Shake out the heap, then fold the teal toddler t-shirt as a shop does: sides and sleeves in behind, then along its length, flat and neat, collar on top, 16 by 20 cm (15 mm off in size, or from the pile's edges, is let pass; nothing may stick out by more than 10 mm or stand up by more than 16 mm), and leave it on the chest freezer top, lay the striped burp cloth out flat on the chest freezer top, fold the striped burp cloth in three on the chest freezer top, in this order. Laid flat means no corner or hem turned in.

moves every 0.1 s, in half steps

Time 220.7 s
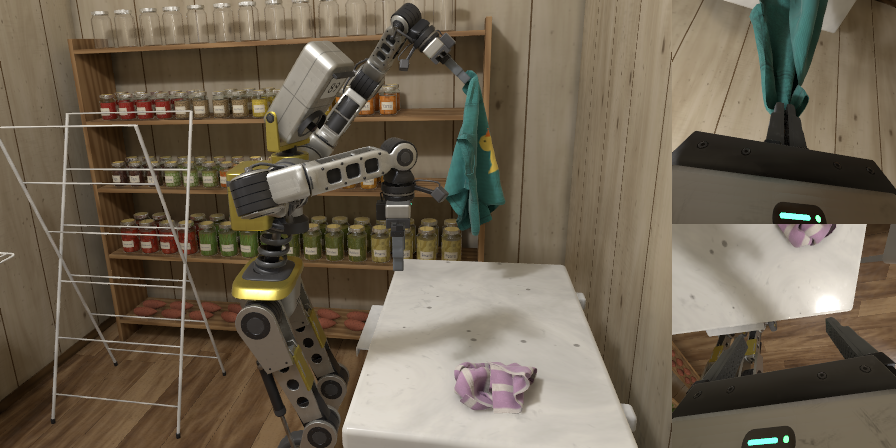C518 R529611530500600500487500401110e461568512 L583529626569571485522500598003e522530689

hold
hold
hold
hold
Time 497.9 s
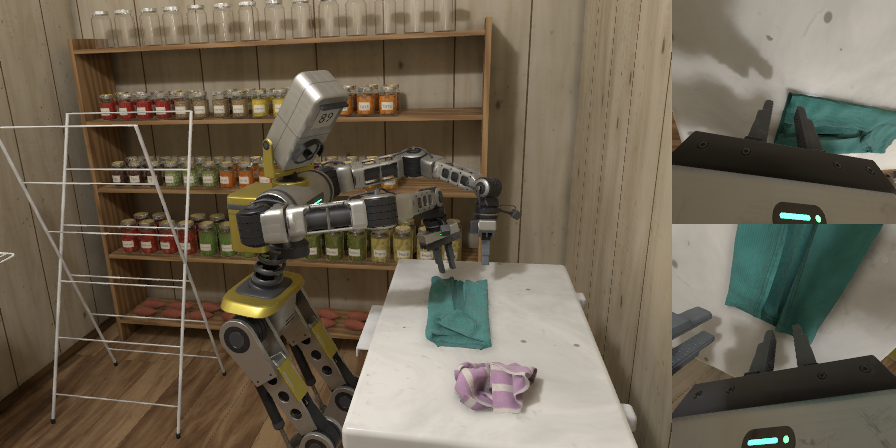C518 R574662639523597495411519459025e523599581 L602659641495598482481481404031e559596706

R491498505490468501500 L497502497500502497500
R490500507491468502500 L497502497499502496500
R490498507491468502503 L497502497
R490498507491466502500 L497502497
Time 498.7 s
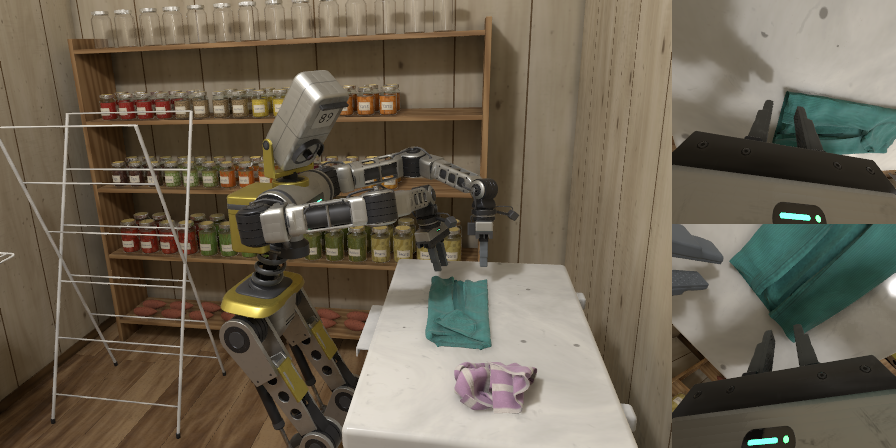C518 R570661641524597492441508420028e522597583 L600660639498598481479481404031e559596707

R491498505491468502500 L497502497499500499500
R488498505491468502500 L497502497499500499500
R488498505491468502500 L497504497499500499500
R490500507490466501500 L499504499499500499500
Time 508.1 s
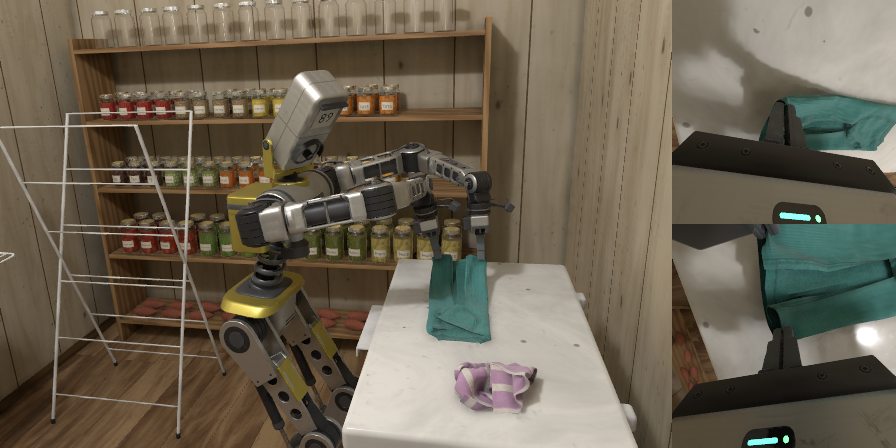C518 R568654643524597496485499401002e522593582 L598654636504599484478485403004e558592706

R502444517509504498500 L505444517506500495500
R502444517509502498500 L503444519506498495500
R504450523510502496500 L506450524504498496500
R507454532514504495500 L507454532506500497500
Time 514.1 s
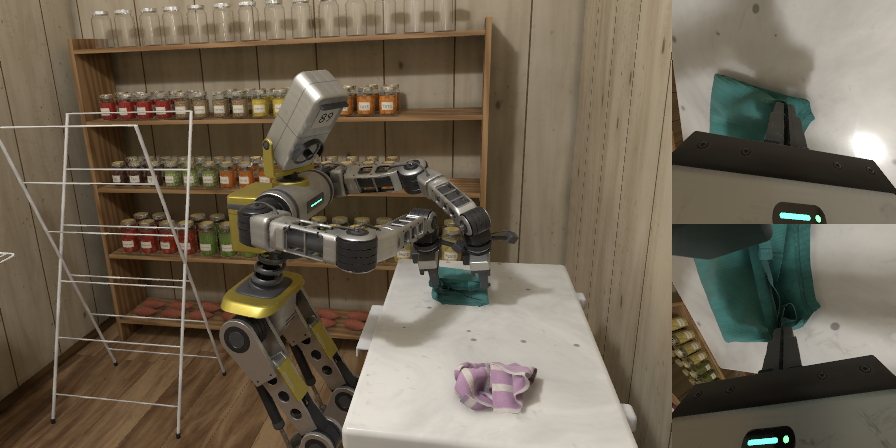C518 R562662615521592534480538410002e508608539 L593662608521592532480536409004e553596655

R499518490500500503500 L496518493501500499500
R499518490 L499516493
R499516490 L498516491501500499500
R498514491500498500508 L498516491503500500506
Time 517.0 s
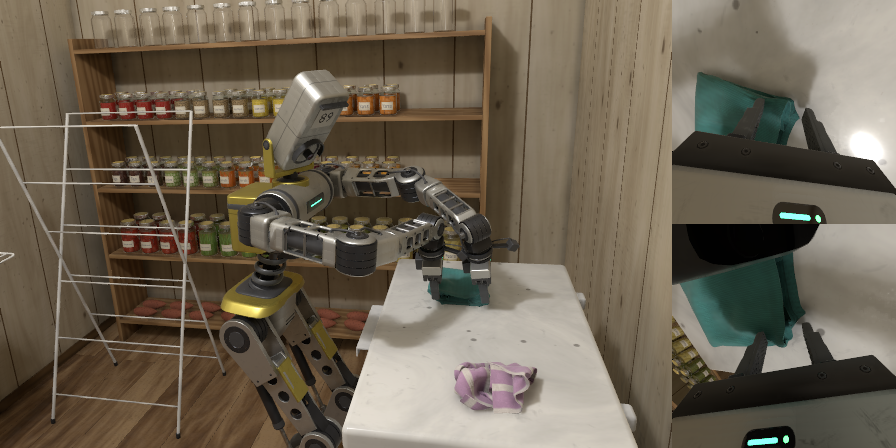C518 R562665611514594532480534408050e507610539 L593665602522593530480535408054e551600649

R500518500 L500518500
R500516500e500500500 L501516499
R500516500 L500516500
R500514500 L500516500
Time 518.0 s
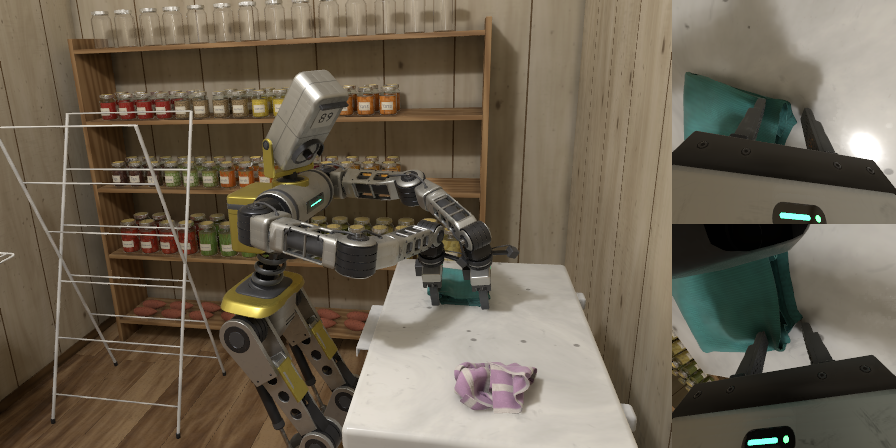C518 R562670611514594532480534408046e507611539 L593670602521593530479534408050e551603649

R501504504 L500504506
R501504504500500500496 L501504507500500500496
R501504507 L501504507
R503504506500500500494 L501504507500500500493
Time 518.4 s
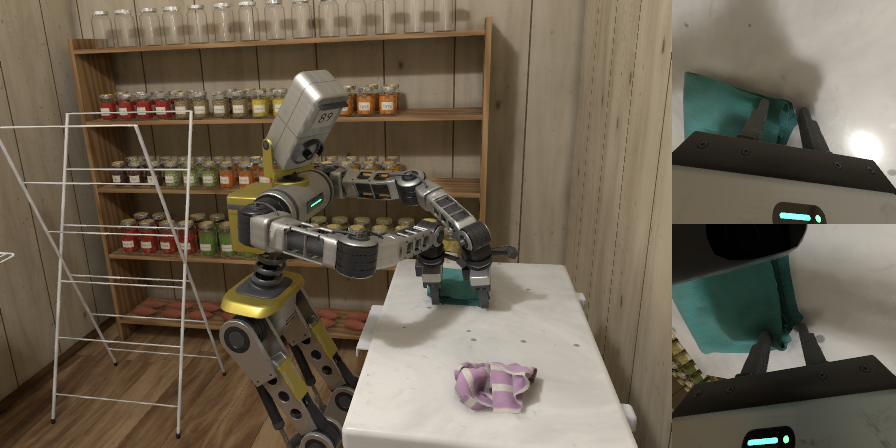C518 R562671611514594531480534408039e508611540 L593670603521593530479534408042e551602650

R501504507 L501504507
R503502506503500500497 L501502507501500499497
R503504506503500500500 L503504506
R503504506500500500496 L503504506501498501495
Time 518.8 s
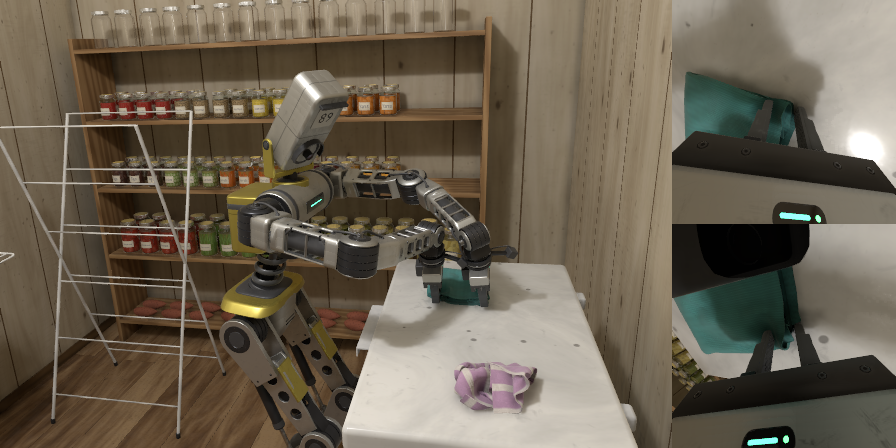C518 R562671612514594532480534408030e508612540 L593671604521593530479534408032e552602651

L501504507
R503504506500500500496 L501504507500500500496
L501504507
R501504504501500499496 L503504506500500500495
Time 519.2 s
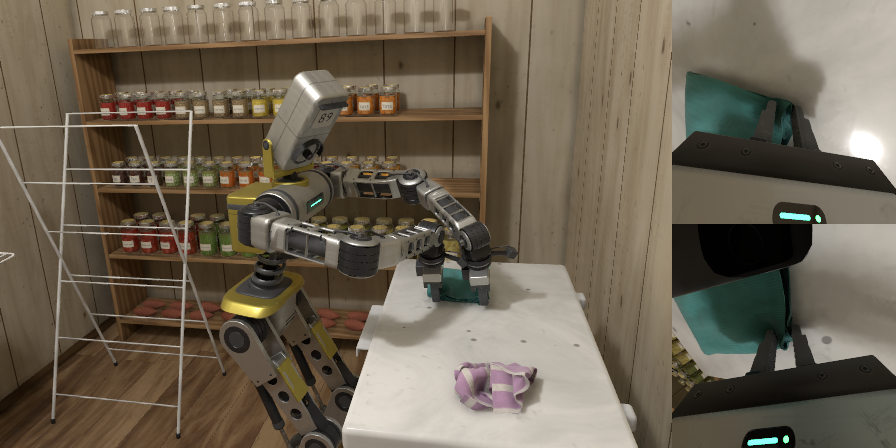C518 R562671613514594532480534408022e509612541 L593671605521593530480534408023e552602652

R501504504 L501506507
R501504504500500500494 L500504506500500500495
R501504504 L501504507
R501502504500502500496 L503502506500500500496
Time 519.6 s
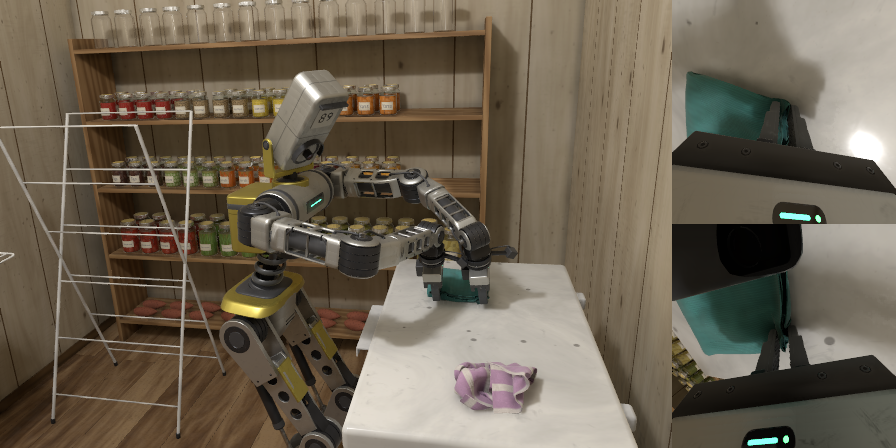C518 R563672614514594532480534408014e509612541 L593671606521593530480534408014e553602653

R501502504 L501500504
R501502504499500501495 L501500504500500500497
R501500504499498501495
R500504503 L503502503
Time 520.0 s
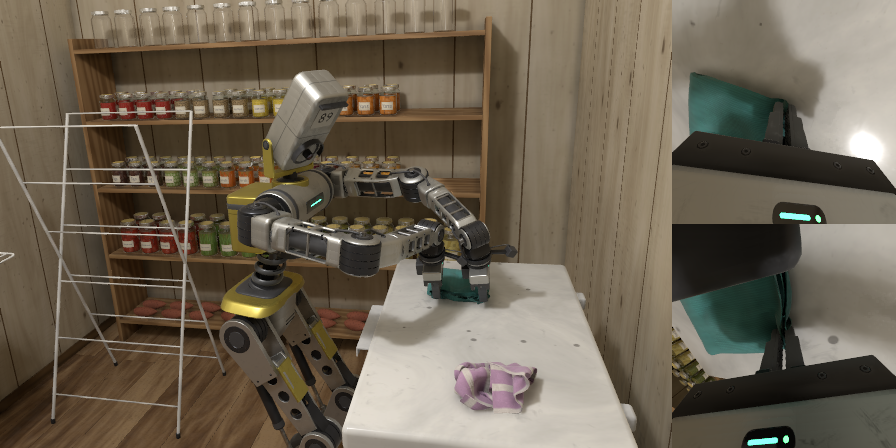C518 R563671615515594532480534408006e510612542 L593671607521593530480534408006e554601654

R500504503 L501500504
R500504503
hold
hold
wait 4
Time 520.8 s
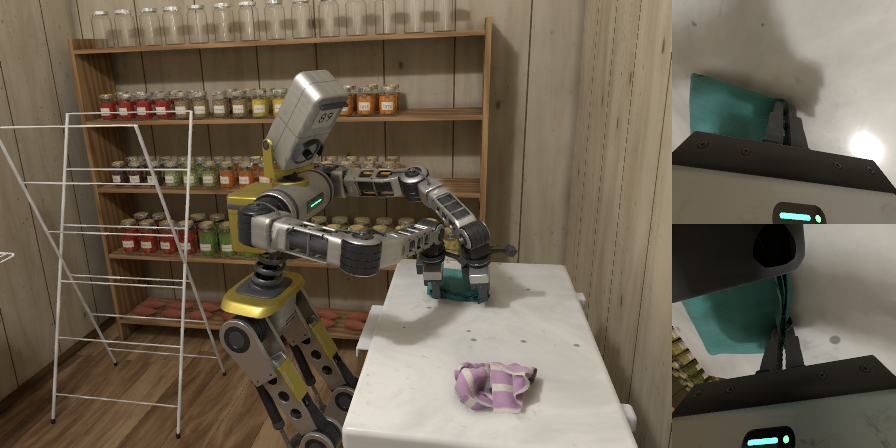C518 R563671616514594532480534408006e510612543 L593671608521593530480534408005e554601655

R500494503 L503492503
R500486506500502500500 L503482506
R500480506 L503476506
R500476506500500500490 L501476504
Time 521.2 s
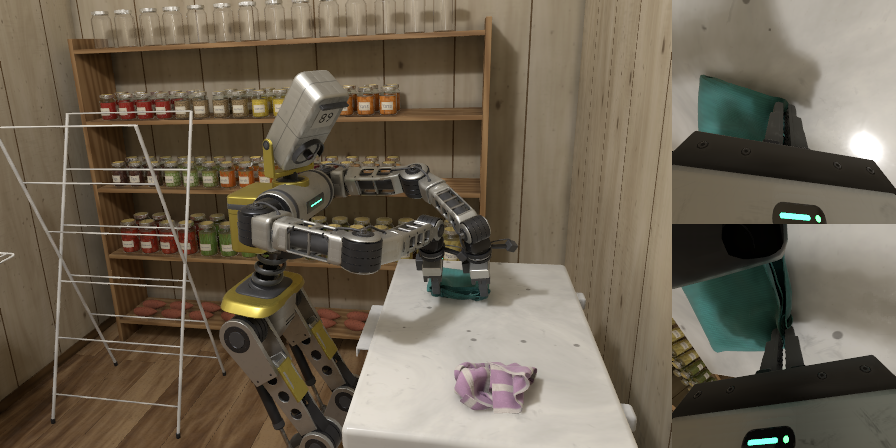C518 R563668617515594532480534408006e510611543 L594667609521593530480534408005e554599656

R500476506501500499500 L501476504
R503480506 L501478504501500499500
R503486503 L500486503
hold
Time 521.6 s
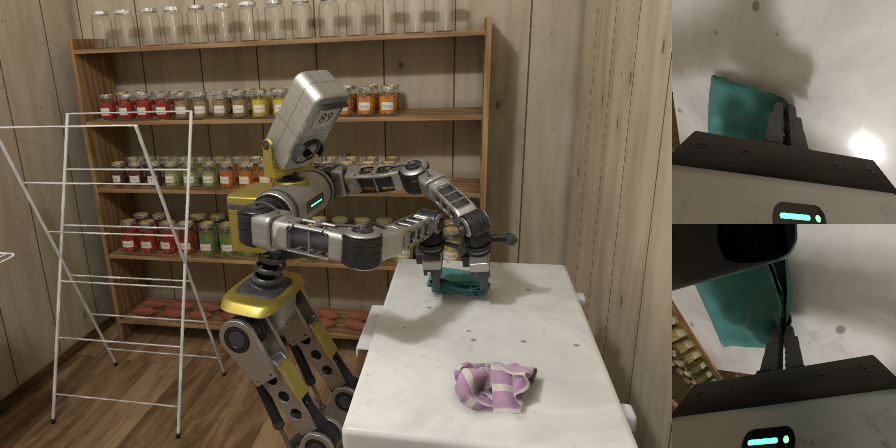C518 R563664618515594532480535408005e511609543 L594664610521593530480535408005e555597657

hold
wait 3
R500478500493502498500 L501476501494500503500
R500452503487502498500 L501452504487500504500
R500440506485502498500 L502440509484500503500
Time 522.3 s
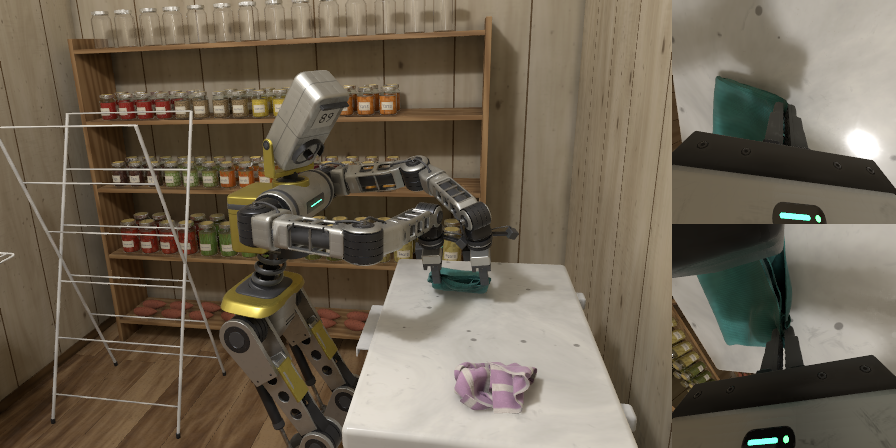C518 R563659618516595528479531407005e512605545 L594659610520594526480530407005e556593661

R501444504485502498500 L501444507487500504500
R501450501486502499500 L501448501487500504500
R499454499487500501500 L499454499487500504500
R499456499487500501500 L500456500489500502500
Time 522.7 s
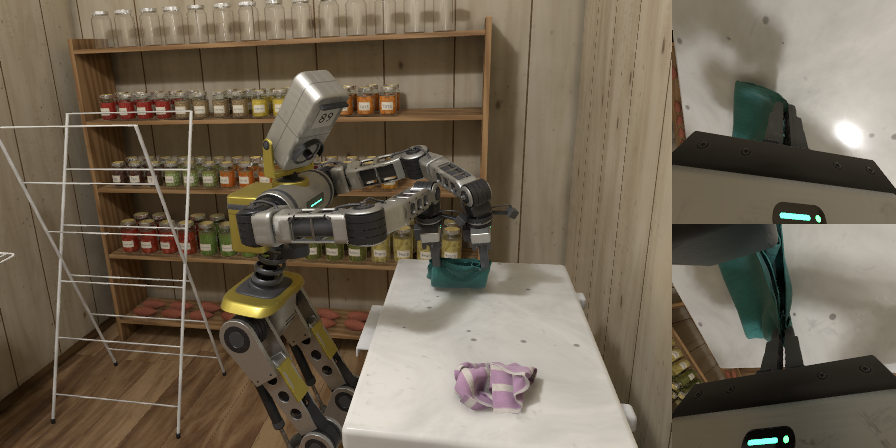C518 R563648618517597517479521404005e513596549 L594647611518597517479520404005e557587668

R500458497487500501500 L500458500489500502500
R500458497486500502500 L500458500487500504500e499476520
R500460497486500502500 L499458499487500504500
R499464496489502499500 L500462497489500502500
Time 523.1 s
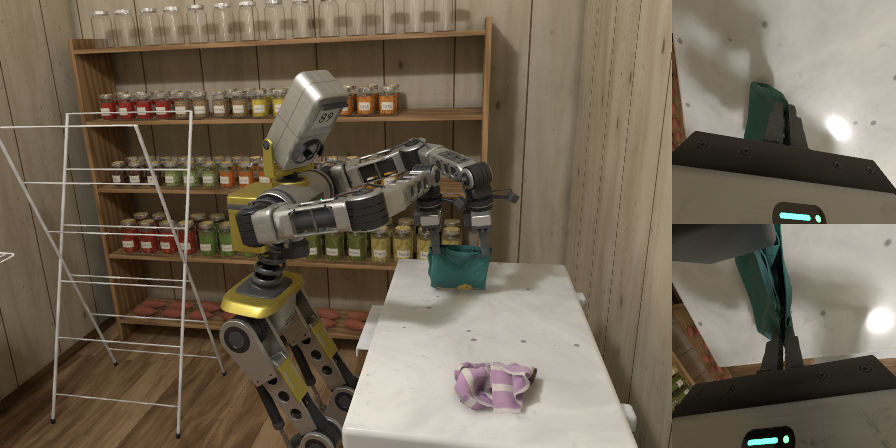C518 R563639618516598508479511403005e514589554 L594638611515598508478511403005e556583672

R497468494490502498500 L499468496490500501500
R499470493489500499500 L500470494491500502500
R500468494489500499500 L500468494491500502500
R499470496492500500500 L499468496491500502500
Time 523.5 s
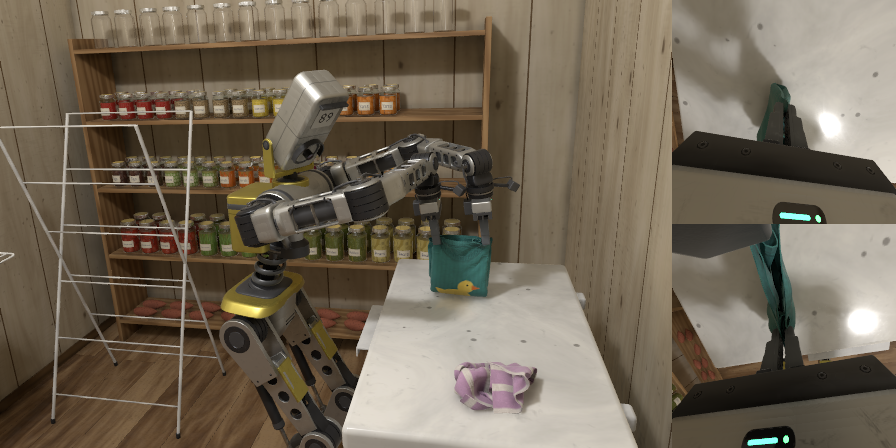C518 R563632616517599500478504402005e514584556 L594631610514599501478504402005e556581674

R497472494492500500500 L499470496491500502500
R499482496 L499482496
R501494499497500500500
hold
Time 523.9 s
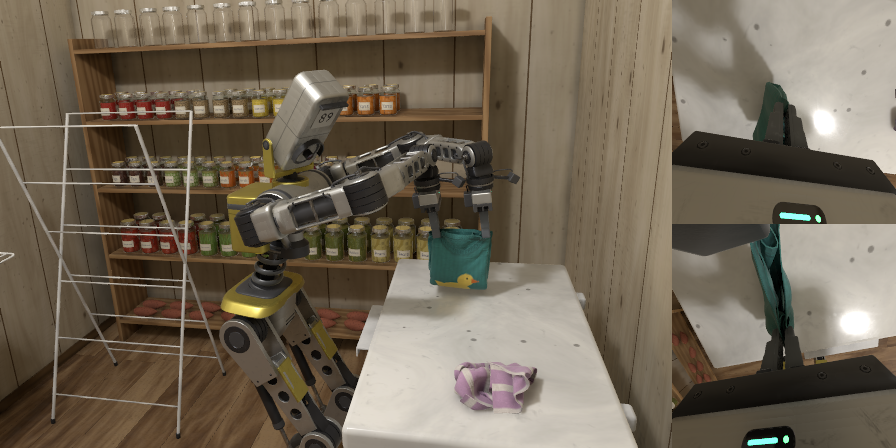C518 R563628616517598496478500402005e514582558 L594627609513599497478500402005e556579675

L500500500499500499500
hold
hold
hold
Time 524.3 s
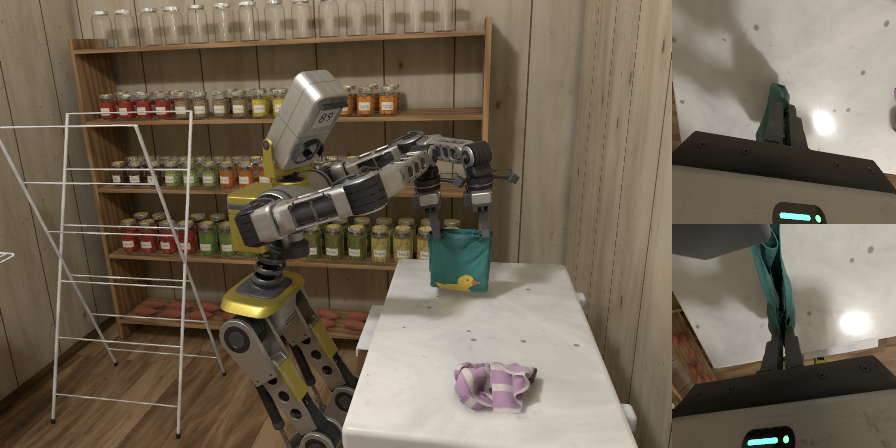C518 R563629616517598496478500402005e514582558 L594627609513599497478500402005e556579676

hold
hold
hold
hold
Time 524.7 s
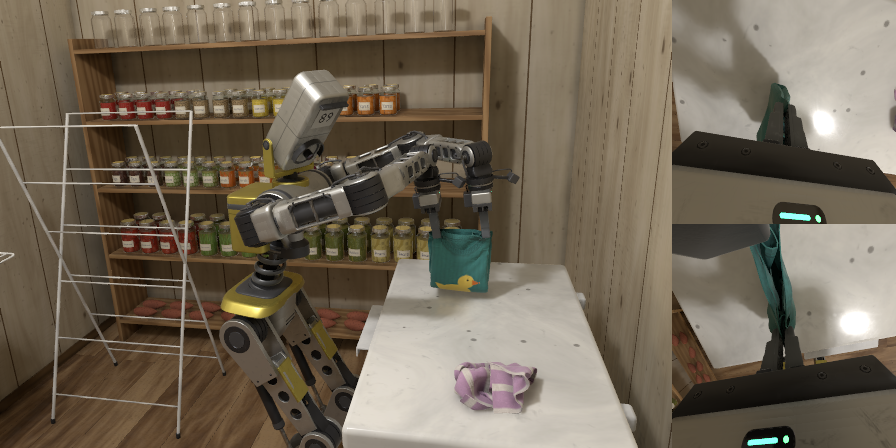C518 R563629616517598496478500402005e514582558 L594627609513599497478500402005e556579676

hold
hold
hold
hold
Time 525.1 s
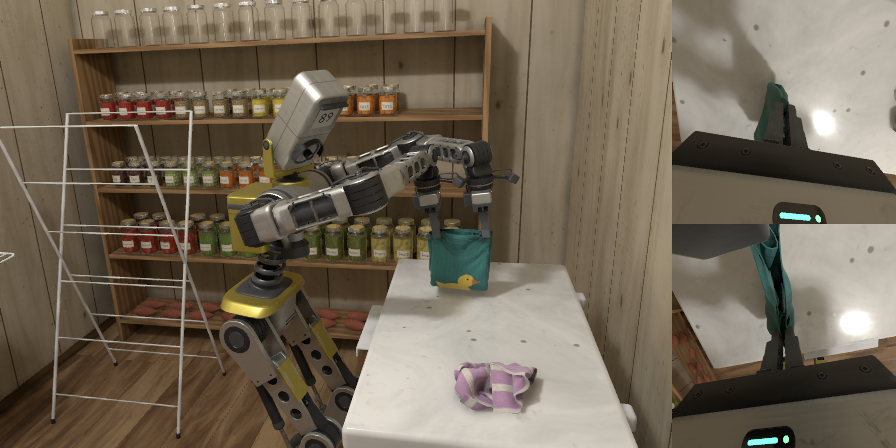C518 R563629616517598496478500402005e514582558 L594627609513599497478500402005e556579676

hold
hold
hold
hold
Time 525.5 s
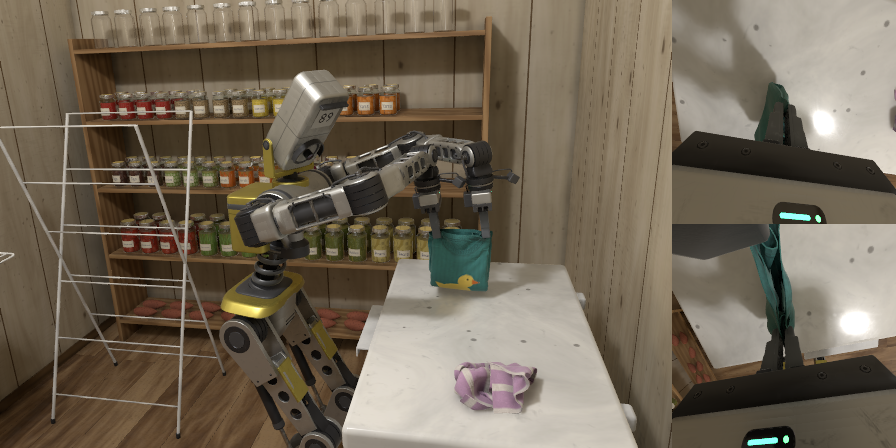C518 R563629616517598496478500402005e514582558 L594627609513599497478500402005e556579676

hold
hold
hold
hold
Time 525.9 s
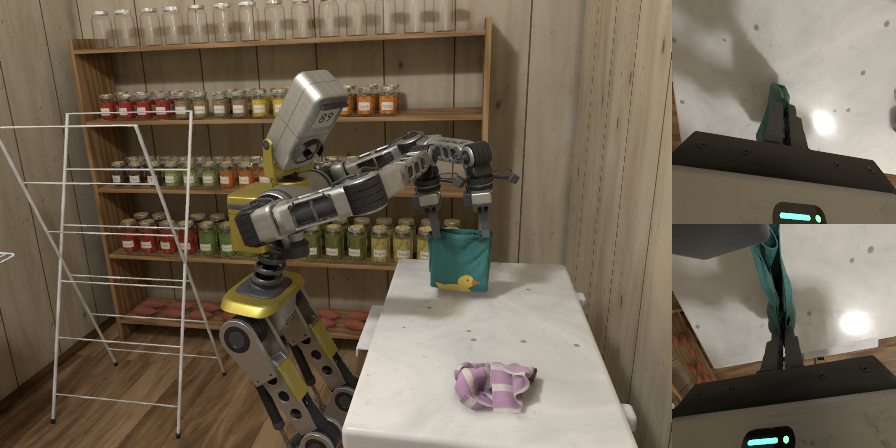C518 R563629616517598496478500402005e514582558 L594627609513599497478500402005e556579676

hold
hold
hold
R501494513499500496500 L504496513
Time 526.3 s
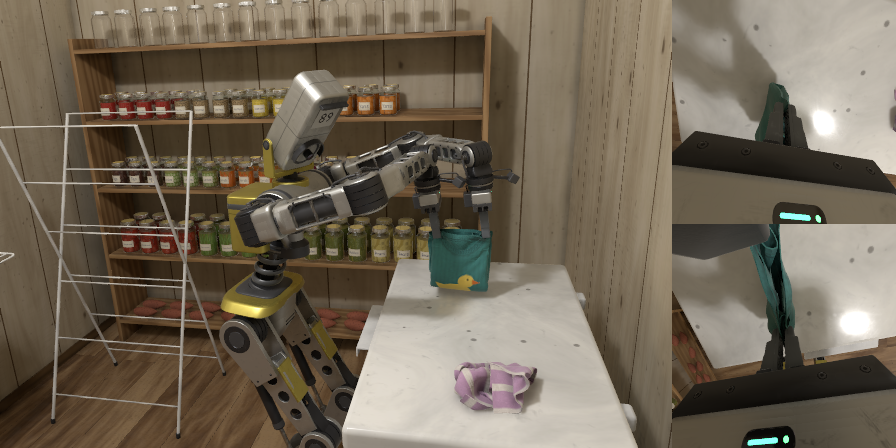C518 R563629616517598496478500402005e514582558 L594627609513599497478500402005e556579676

R504488526496500493500 L506490524500498500500
R505484533496500490500 L507486532
R507488534498500491500 L505488533
R508504536 L507502537499500501500
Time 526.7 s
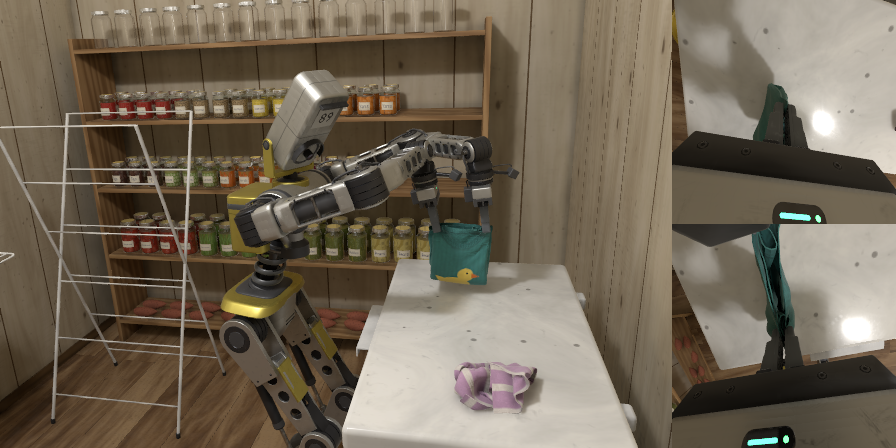C518 R564626622523597495478500402005e515580563 L595625615514599497479500402005e556578681

R509520540499500499500 L508518541496500501500
R509528543 L510530544493500501500
R509528543 L509530543493500501500
R508530541 L508532541494500503500
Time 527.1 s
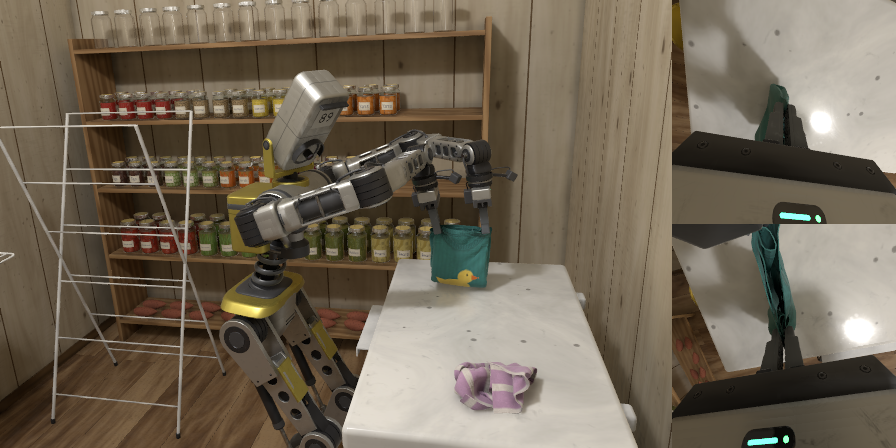C518 R566630629523597494478499402005e518582571 L597629623513599493479496402005e557581692

R508534539 L509536540494500503500
R508536539 L509538540491500502500
R508536536501500499500 L508538539493500501500
R505532533 L507534534493500501500
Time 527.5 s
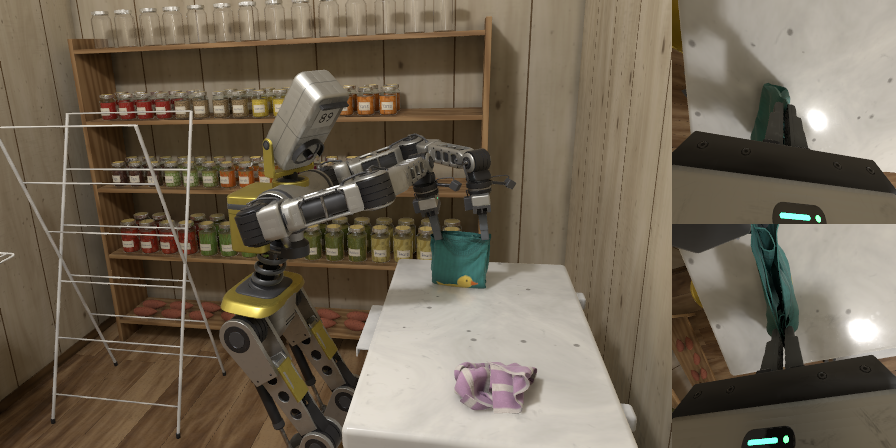C518 R568638639523597494478500402005e520586579 L599638632511599488479490403005e558586702

R504530526504500499500 L506530527
R504528523504500499500 L506530524496500501500
R506528522504500499500 L504528523496500501500
R504528523504500499500 L504528523496500501500
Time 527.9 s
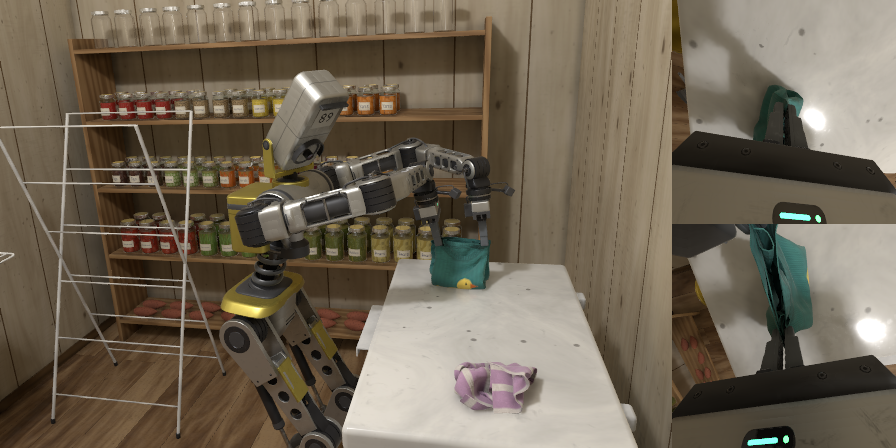C518 R569645644524597497479503402005e521590582 L600644638511598484479486403005e557590708

R506530524504500499500 L506530524496500501500
R506536524507500499500 L506536524496500501500
R504540526511500498500 L506542527496500501500
R504542526511500498500 L506544527494500500500
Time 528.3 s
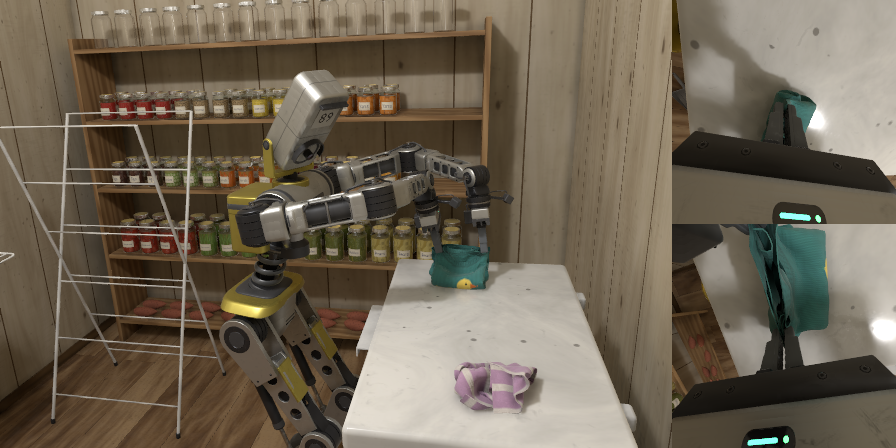C518 R570652649525597503479508403005e522594584 L602652643510598481479483404005e556594714

R506542524510500496500 L504544526494500500500e492516526
R504538523509500498500 L504538523496500501500
R503532516507500499500 L503534519
R502530514504500499500 L505530514499500501500
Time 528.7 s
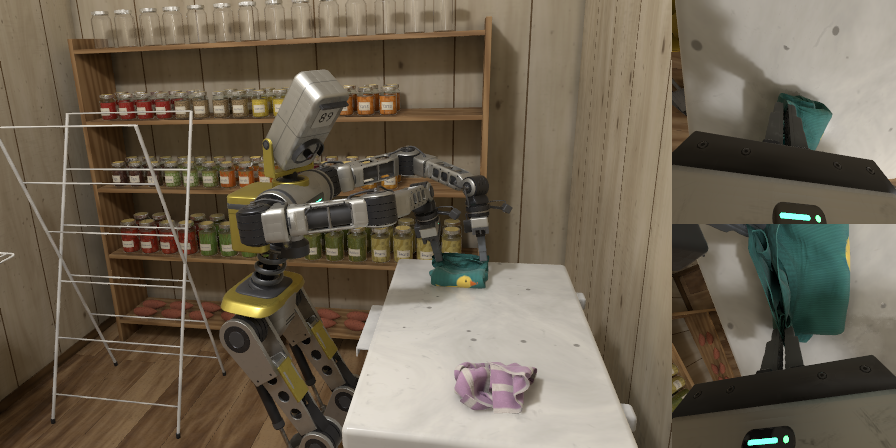C518 R571660654527596509479515403005e523600586 L602660648509597478479480404005e555597718

R502528514504500499500 L504528513497500500500
R502516509 L501518510
hold
R499500499
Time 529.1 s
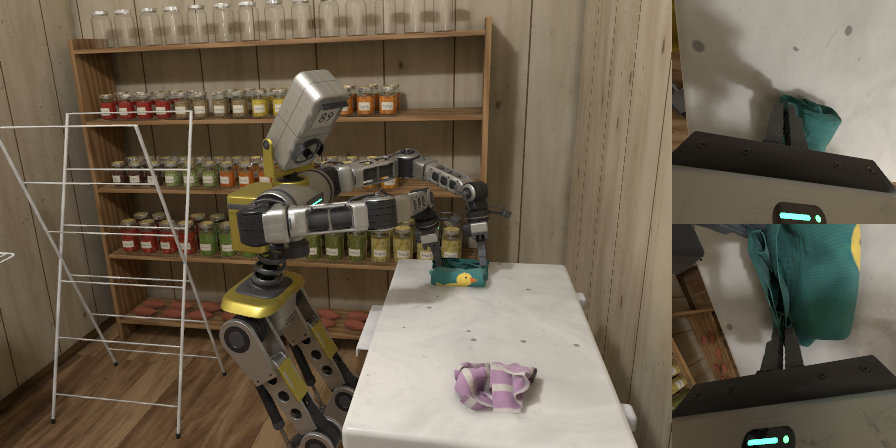C518 R572664656527596511479517404005e523602587 L603664650509597477479479404005e555599719

hold
hold
hold
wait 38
R499484496 L499484493503500500500
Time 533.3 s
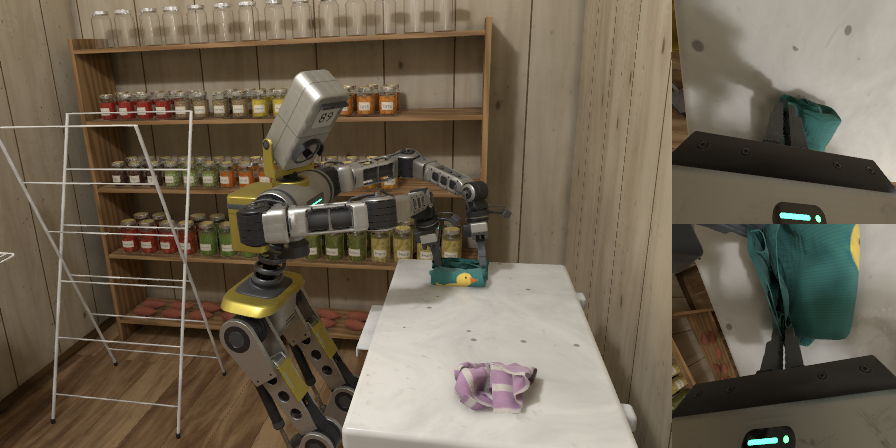C518 R571664656527596511479517404005e523602587 L603664650509597477479479404005e555599719

R499468490499500501500 L498466489504500499500
R498462486 L497456484504500499500
R498462489498500504500 L498460486504500499500
R498462489 L498460486504500499500
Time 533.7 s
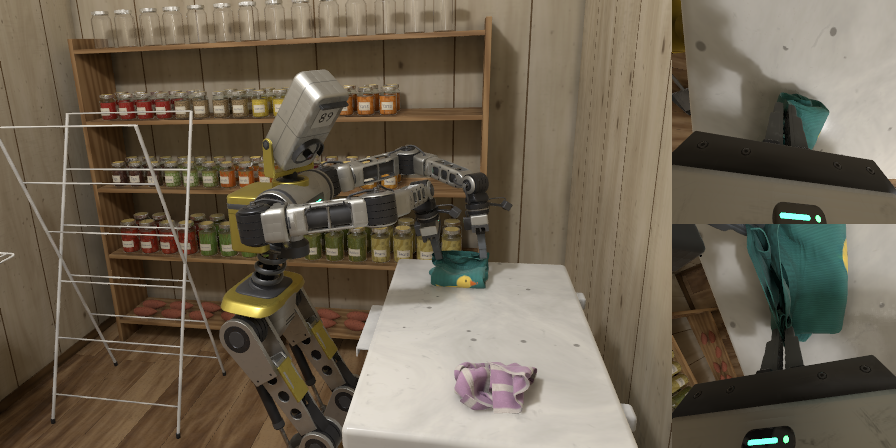C518 R571657653526596510479516404005e522598585 L602656647510597480479482404005e555596717

R498460486497500503500 L497458484504500499500
R497458479496500501500 L495456480504500499500
R494456473493500501500 L494456473506500500500
R495454470491500502500 L493454468506500500500
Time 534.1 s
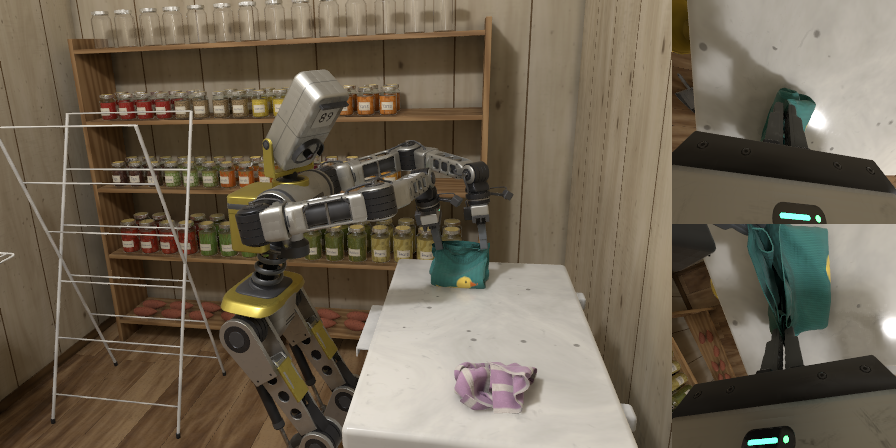C518 R570649650525597508479513403005e522593582 L601648644511598483479485403005e556591712

R495454470491500502500 L493452468504500499500
R495454470493500501500 L495452470504500499500
R493456468493500501500 L493456468504500499500e502472466
R493462466493500501500 L493462466504500499500e502472463
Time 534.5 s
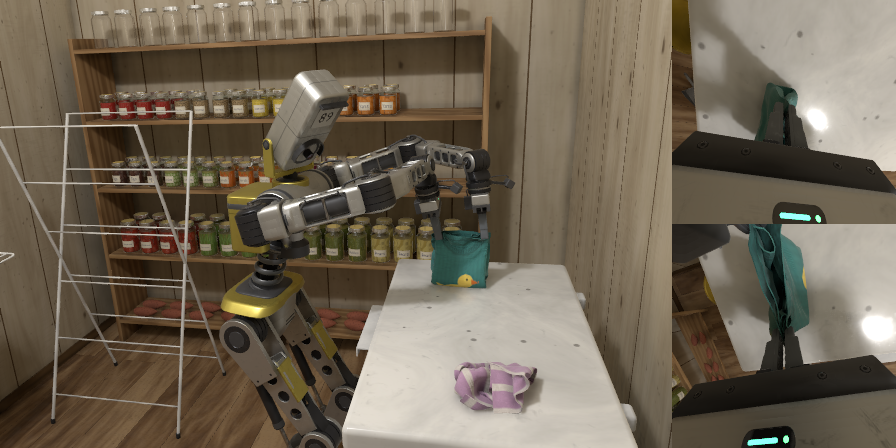C518 R569639643524597502479507403005e520587579 L600638637511598486479489403005e557586705

R492470464494500503500 L492470464504500499500
R492472464 L493474463504500499500
R491474463496500501500 L493474463504500499500
R492474461 L493472463504500499500
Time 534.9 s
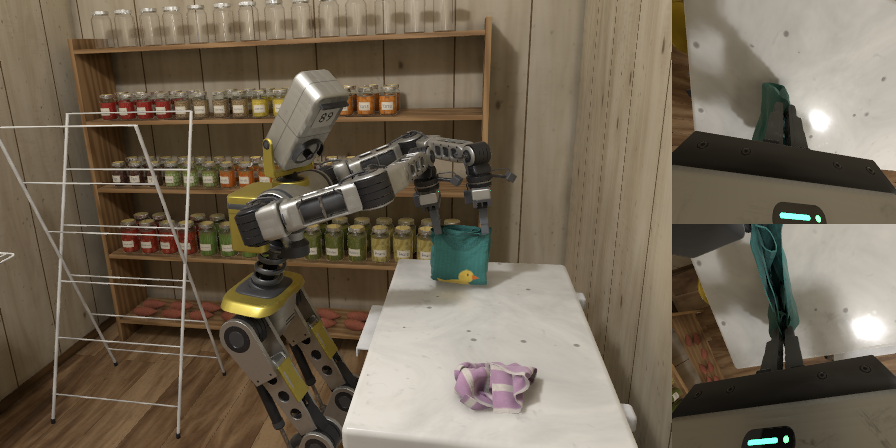C518 R567632635523597499479504402005e519583573 L598631628512599490479493403005e557582697

R493474463496500501500 L492474464504500499500
R493474463496500501500 L492474461504500499500
R492476464496500501500 L492476461504500499500
R491482460 L491484460504500499500
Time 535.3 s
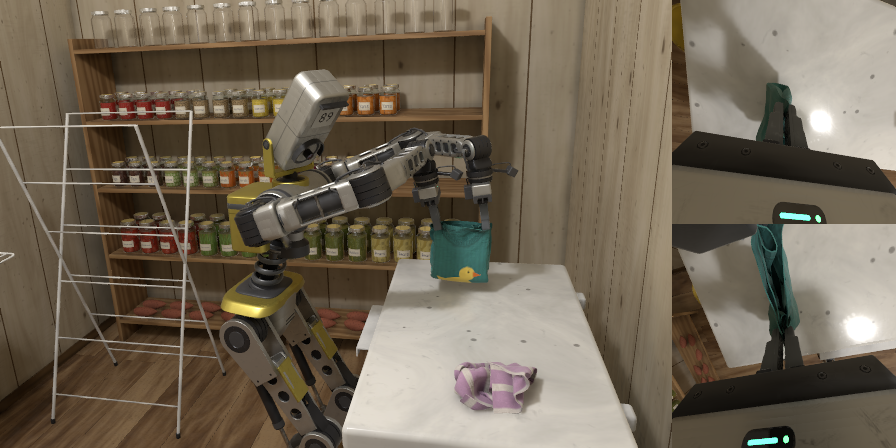C518 R566627628522597496479501402005e516580567 L597626621513599493479496402005e557579688

R491492457 L492492459
R492498456 L492496456
R491498457 L491498457501500499500
R491496457 L489498458503500500500
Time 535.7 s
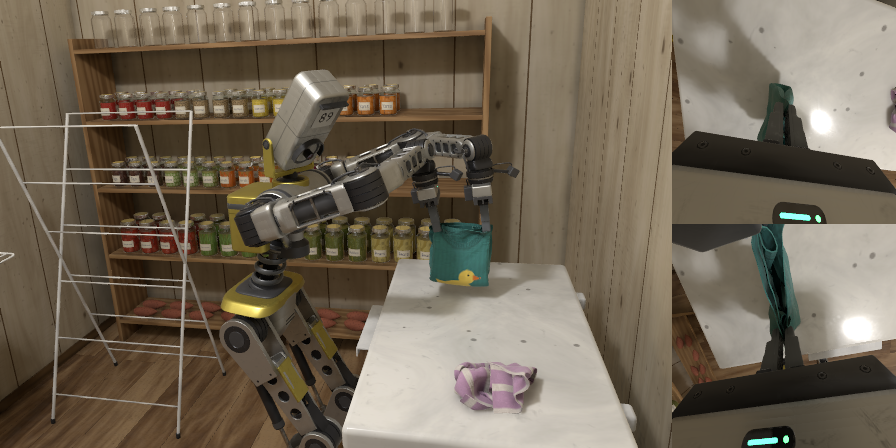C518 R563625618522597496479501402005e514580559 L595624611513599495479498402005e556578679

R491496457 L491498457503500500500
R491498457e482496465 L492498456
R492498461e482496468 L494498460501500499500
R494498476e488496481 L494498476
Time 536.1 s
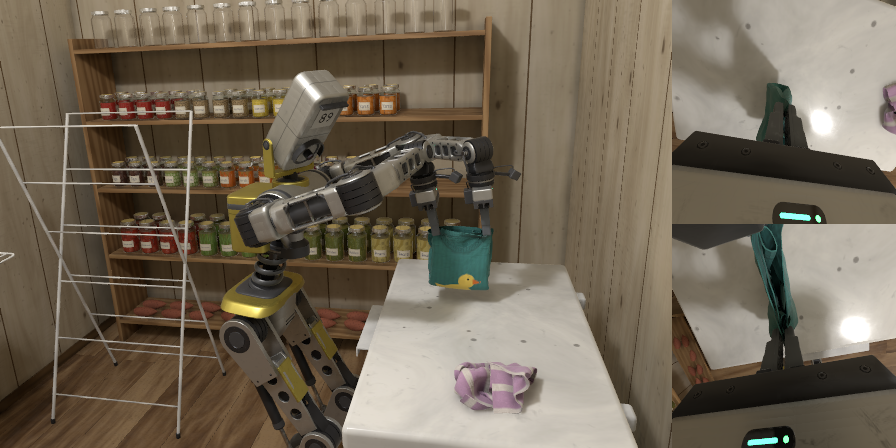C518 R561624609522597496479501402005e510580551 L593624602513599497479500402005e554579668

hold
hold
hold
hold
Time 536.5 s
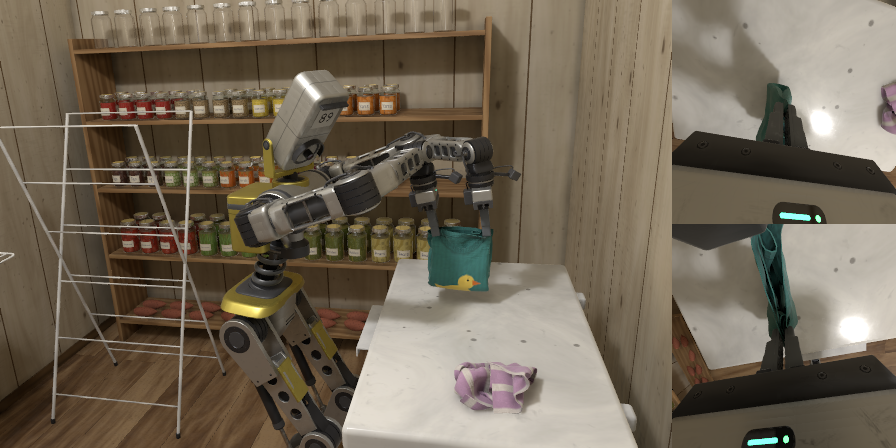C518 R561624608522598496479501402005e509579550 L592624601513599497479500402005e554579667

hold
hold
hold
hold
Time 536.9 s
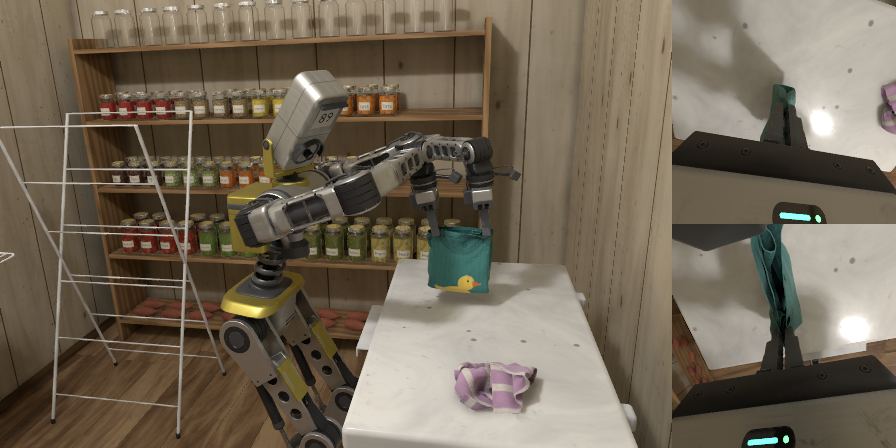C518 R561624608522598496479501402005e509579550 L592624601514599497479500402005e554579667

hold
hold
hold
hold
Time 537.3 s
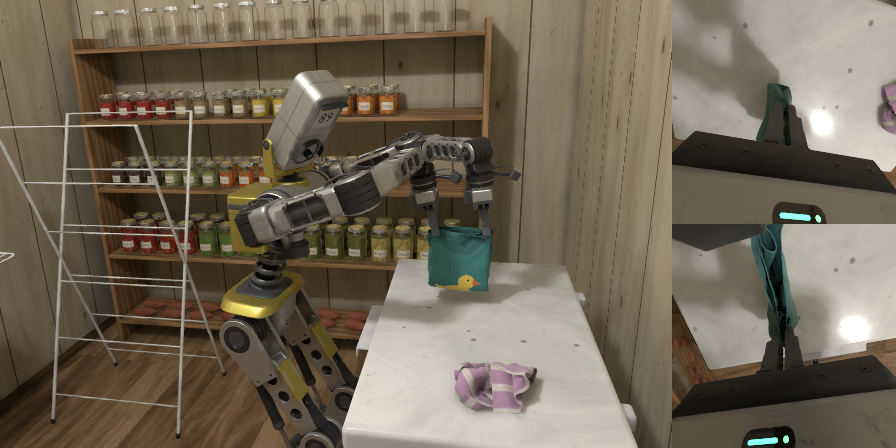C518 R561624608522598496479501402005e509579550 L592624601514599497479500402005e554579667

hold
hold
hold
hold
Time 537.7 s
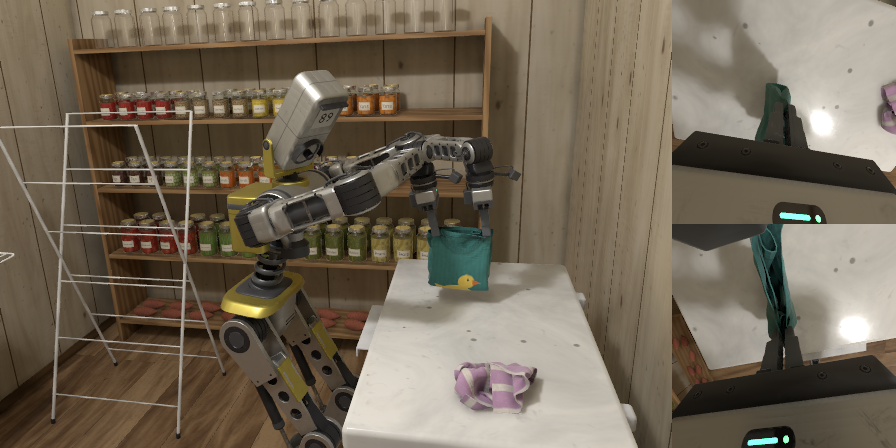C518 R561624608522598496479501402005e509579550 L592624601514599497479500402005e554579667

hold
hold
hold
hold
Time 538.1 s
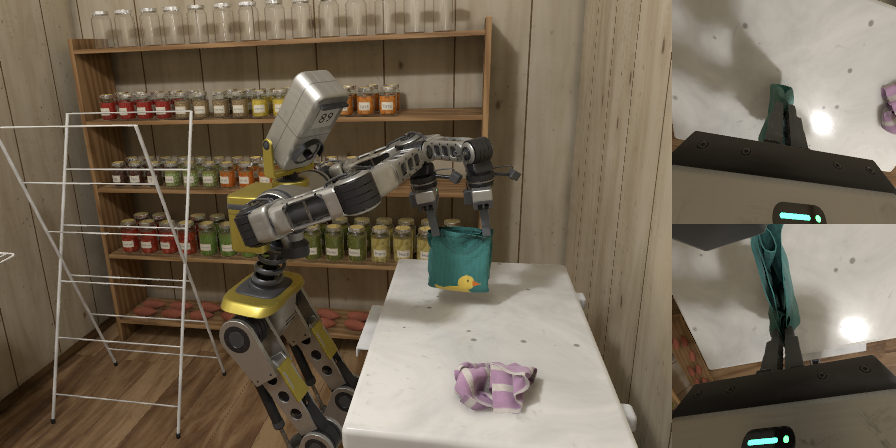C518 R561624608522598496479501402005e509579550 L592624601514599497479500402005e554579667

hold
hold
R498506486497500500500 L498508486
R496514471 L494516473
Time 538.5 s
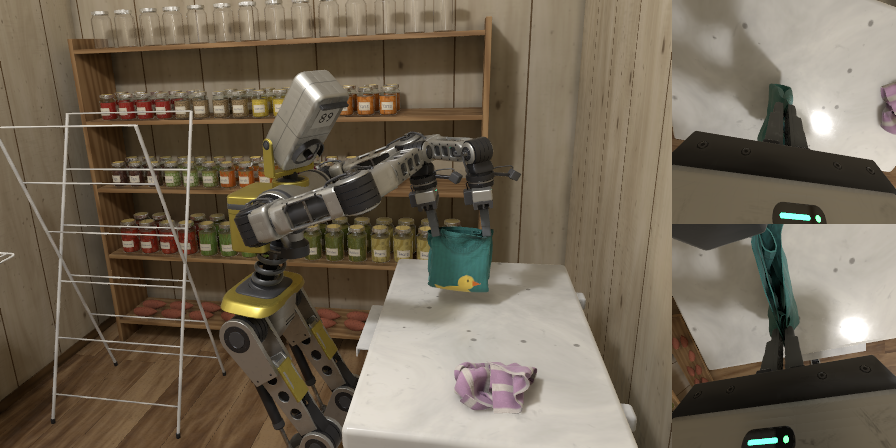C518 R561624608522597496479500402005e509579550 L592624601514599497479500402005e553579666

R493518463496500501500 L492520464497500500500
R492518464496500501500 L493518466
R493518468494500500500 L495520467496500501500
R495518467494502500500 L493520468
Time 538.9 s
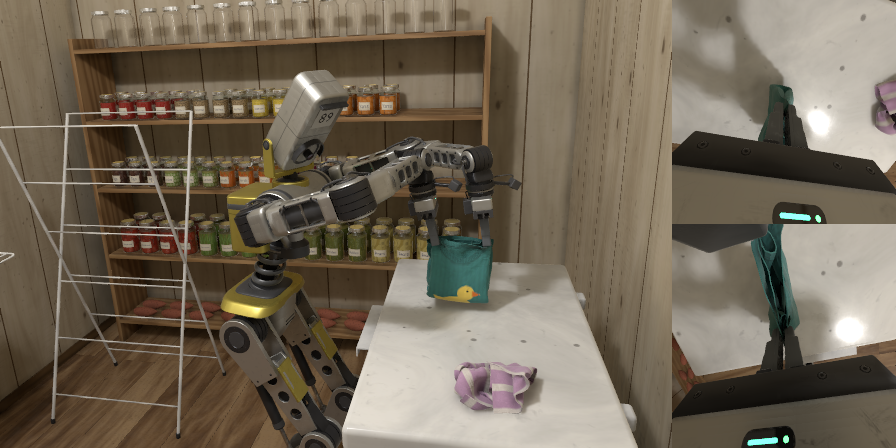C518 R560628600522597493479498402005e507581544 L591628594513599495479498402005e552582661

R494518473496500501500 L494520473497500500500
R495518480496500501500 L495518480497500500500
R497520484 L497520484496500501500
R498520486496500501500 L498520486
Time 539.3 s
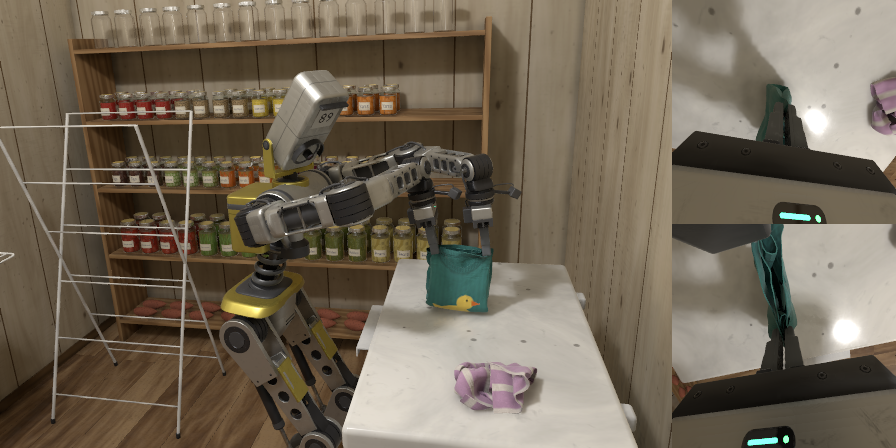C518 R559633595521597490479495402005e505583541 L590633588512599493479495402005e552584657

R497520484 L497520484497500500500
R496518487496500501500 L496518487497500500500
R499516499496500501500 L499516499496500501500
R504514513493500501500 L504514513493500501500
